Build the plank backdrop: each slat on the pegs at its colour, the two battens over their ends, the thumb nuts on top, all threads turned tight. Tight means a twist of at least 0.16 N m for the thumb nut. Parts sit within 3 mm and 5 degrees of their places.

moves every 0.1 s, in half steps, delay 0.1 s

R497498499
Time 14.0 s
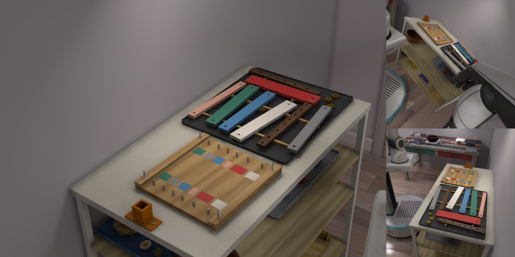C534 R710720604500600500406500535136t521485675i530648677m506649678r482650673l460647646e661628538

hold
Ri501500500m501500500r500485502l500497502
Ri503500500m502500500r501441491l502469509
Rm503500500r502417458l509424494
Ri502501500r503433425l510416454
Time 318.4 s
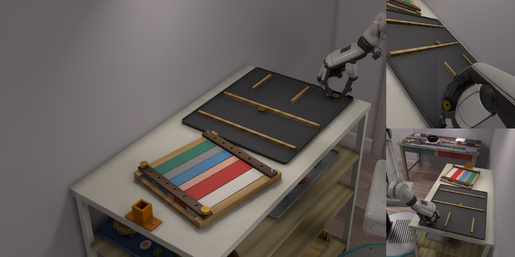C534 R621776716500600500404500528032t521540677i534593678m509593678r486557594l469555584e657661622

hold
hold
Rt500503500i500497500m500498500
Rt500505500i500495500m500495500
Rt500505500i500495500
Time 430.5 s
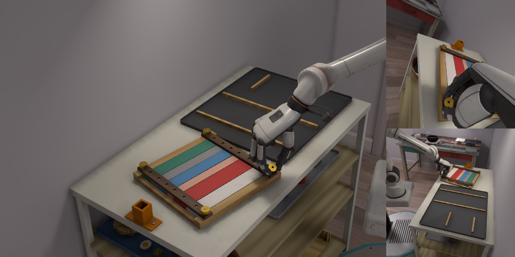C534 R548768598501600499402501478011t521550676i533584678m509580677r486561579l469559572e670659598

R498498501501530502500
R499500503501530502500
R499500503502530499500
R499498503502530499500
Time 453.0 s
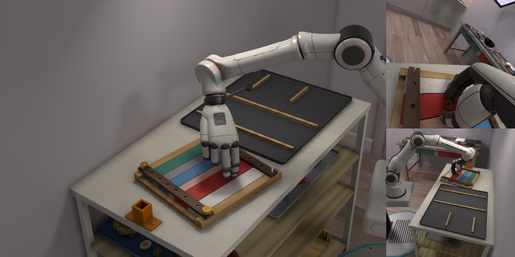C534 R515771603500600500513500401032t521539677i534593678m509593678r486557594l469556585e602679613

Rt500506500i500496500m500495500
hold
Rt500506499i500495500m500495500
Rt500507499i500495500m500495500
Rt500501500i500495500m500495500
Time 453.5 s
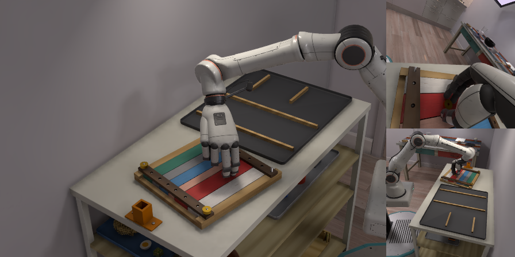C534 R515771603500600500513500401023t521544677i534589678m509588678r486557594l469556585e602679613

Ri500495500m500495500
R502500499i500495500m500499500
Ri500495500
Rt500505499i499499500m500498499
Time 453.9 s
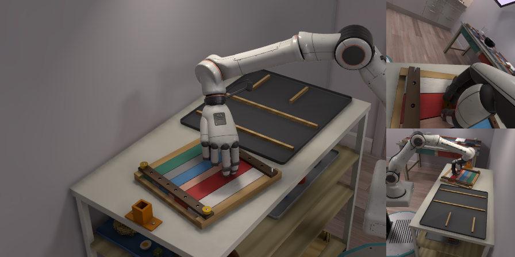C534 R515771603500600500513500401018t521544677i534583678m509584678r486557594l469556585e602679613

Rt501512497i499497498m500495498r500501497l501500498
Rt501517495i498495497m500493497r500500496l501501496
Rt502518495i499494497m499493497r500500496
Rr500500496l501501496
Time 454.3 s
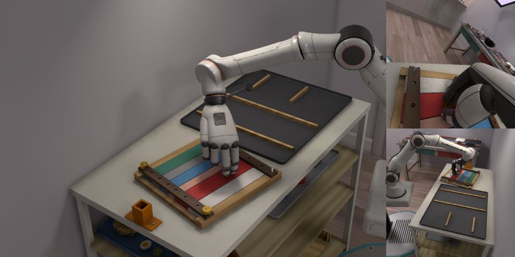C534 R514771603500600500513500401016t521545677i534582677m509583678r486557591l470556582e602679613

Rr500500496l501501497
Rm500494498r500501496l501501497
Rr500501496l500501497
hold
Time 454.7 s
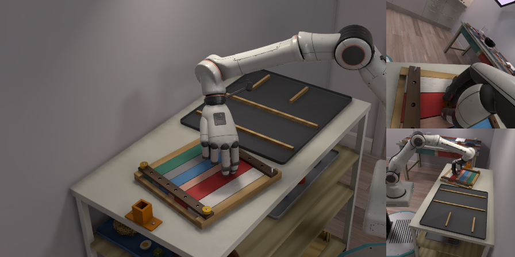C534 R514771603500600500513500401015t521546677i534581677m508582677r486557586l470558578e602679613

Rt501516495r499501496l500501497
hold
Rr499501497l500501497
hold
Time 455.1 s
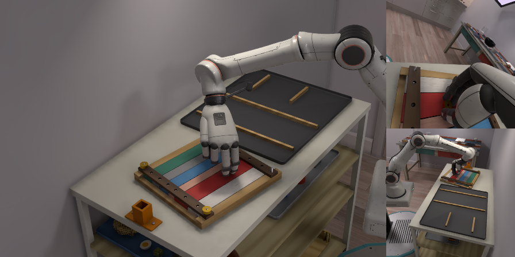C534 R514772603500600500513500401015t521546677i534581677m509582678r486559582l469559574e602679613

Rr500502498
hold
R504488498
R504470498
R516456498
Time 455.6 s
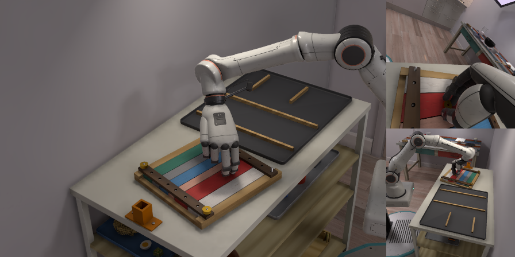C534 R515771603500600500513500401014t521546676i534582677m509582678r486560579l469560572e603679613

R540452497
R567462494
R586480493
R591494491
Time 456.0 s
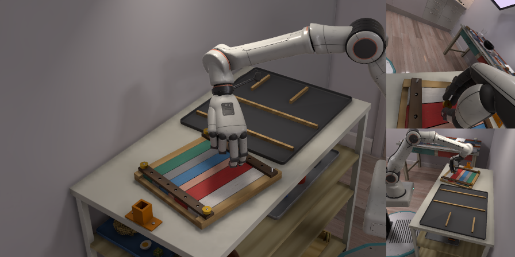C534 R522762602499600500513500401014t521547676i534582677m509582678r486560579l469560572e611672611

R585500491
R571502493
R556502494
R542506496
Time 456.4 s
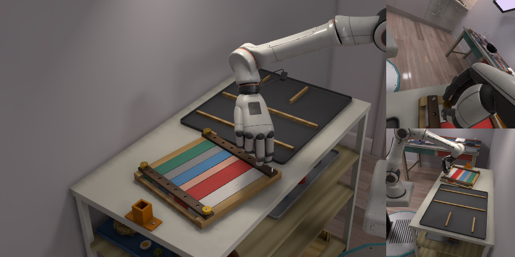C534 R540762600499600500513500401014t521547676i534582677m509583678r486560579l469560572e627664608

R530510499501500497500t501515496i498493498m500493496r499501500
R520510501
R509504501
hold
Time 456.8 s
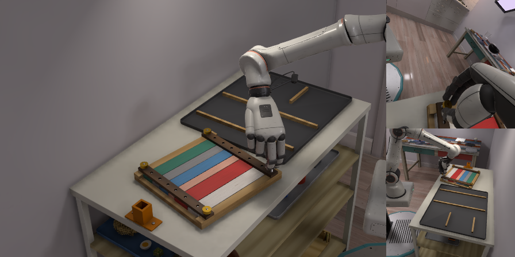C534 R547764599500600500513500401014t521547676i534582678m509583677r485561580l469560572e632662607

hold
R503502497
R504504494
R503506497
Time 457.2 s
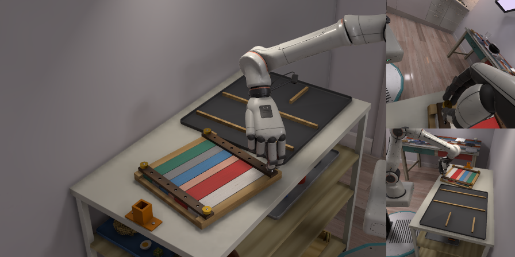C534 R547764599500600500513500401015t521547676i534582678m509583677r485561580l469560572e632662607

R502508499
R503508501
R503508501
R501506502
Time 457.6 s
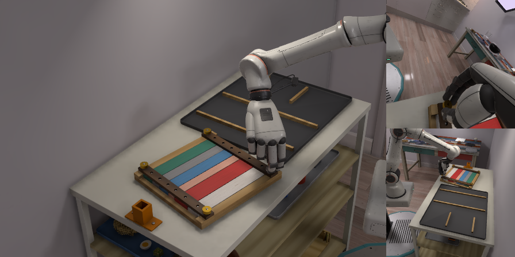C534 R548766599500600500513500401015t521547676i534582678m509583677r485561580l469560572e631662607

R500506500
R502506499
R503506501
hold
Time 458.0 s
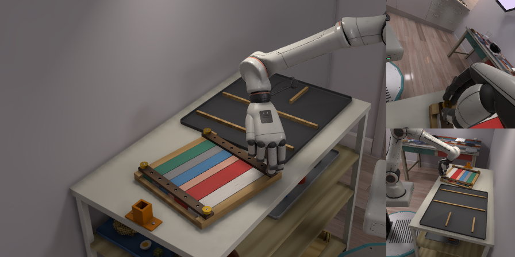C534 R548768599500600500513500401014t521546676i534582678m509582677r485561580l469560572e630663607

hold
R500502500500512500500
R500502500500526500500
R501502502500542500500
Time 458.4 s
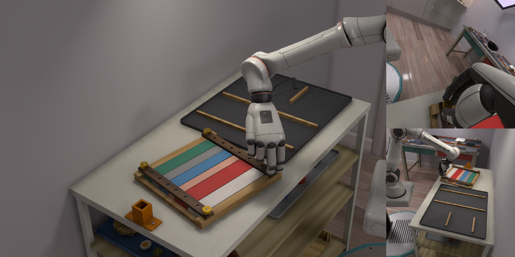C534 R548768599501600500503500400014t521546676i534582678m509582677r485561580l469560572e632662607

R501502502500554500500
R503502501501556502500
R503502501501558502500
R501502502499558503500
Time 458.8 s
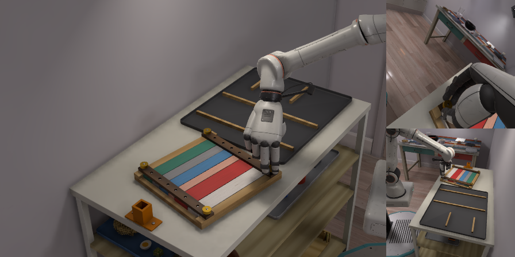C534 R548768599501600500468501405014t521546676i534582678m509582677r485561580l469560572e641660605

R501502502501558502500
R503502501501558502500
R503502501501558502500
R501502502501558502500
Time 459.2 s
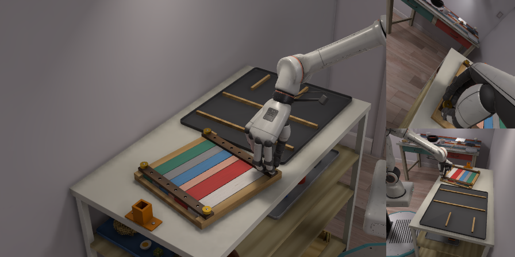C534 R548768599501600499430500429014t521547676i534582678m509582677r485561580l469560572e654658601

R501502502503558501500
R501502502503552501500
R503504501503548501500
R503504501503542501500
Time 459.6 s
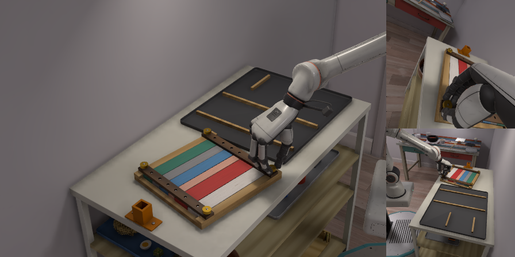C534 R548768599501600499407501463014t521547676i534582678m509582677r485561580l469560572e666658598

R503504501501536502500
R502504504501532502500
R502504504502532499500
R502504504502532499500
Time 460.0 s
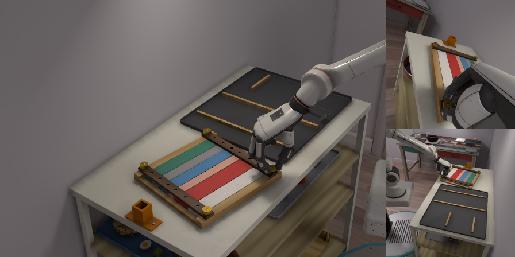C534 R548768599500600499400500490014t521547676i534582678m509582677r485561580l469560572e673659598

R502504504502530499500
R502504504502530499500
R502504504502530499500
R502504504502534499500t500515496m500494499
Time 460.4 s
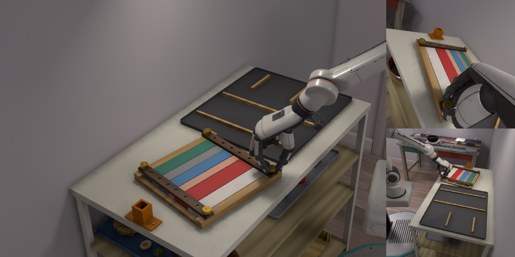C534 R548768599501600499401501514014t521547676i534582678m509582677r485561580l469560572e675659599

R502504504502536499500
R502504506502538499500
R502504506502544499500
R502504506502554499500
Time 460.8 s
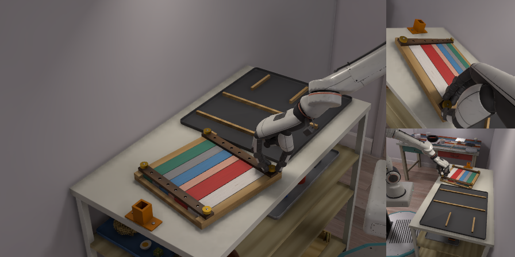C534 R548768599500600499408501540014t521546676i534582678m509582678r485561580l469560572e674659601

R502504504502558499500
R502502504502558499500
R502502504501560497500
R502504504501558497500
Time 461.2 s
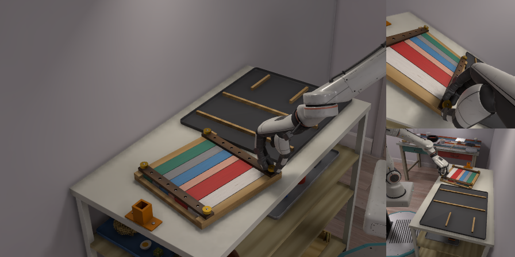C534 R548768599499600499434500575015t521546677i534582678m509582678r485561580l469560572e666658601

R502502504501558497500
R502502504501558497500
R502502504501558497500
R503502503501558497500
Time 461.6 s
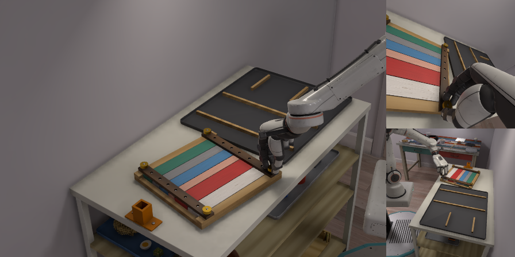C534 R548768599500600499473501596015t521546677i534582678m509582678r485561580l469560572e653658598

R503502503501558497500
R503502503499560498500
R503502503499560498500
R503502503501558497500
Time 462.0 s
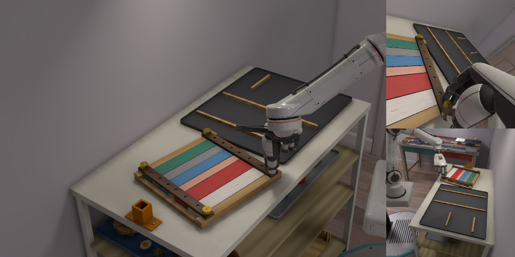C534 R548768599500600499517501599015t521546677i534582678m509582678r485561580l469560572e640660594

R503502501501558497500
R503502501499558498500
R503502503499558498500
R503502501500558500500
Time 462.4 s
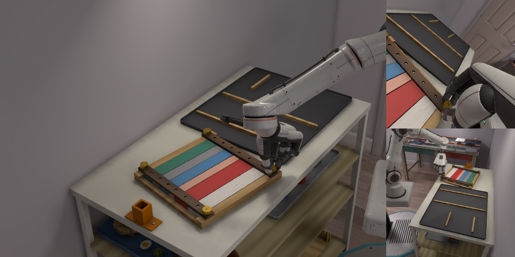C534 R548768599500600500558500582015t520546677i534582678m509582678r485561580l469560572e627664592

R503502501500560500500
R503500501497556499500t502515496m499493497
R503502501497548499500
R503502501500536500500
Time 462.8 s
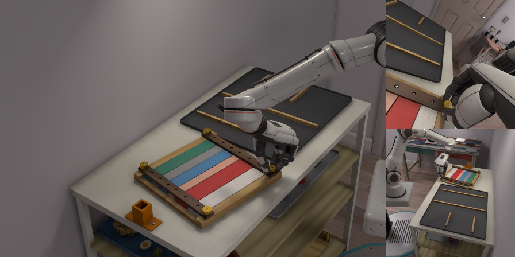C534 R548768599500600500586500550014t520546677i534582678m509582678r485561580l469560572e619667593

R503500501500520500500
hold
hold
Rt501509498i499496499m500496498
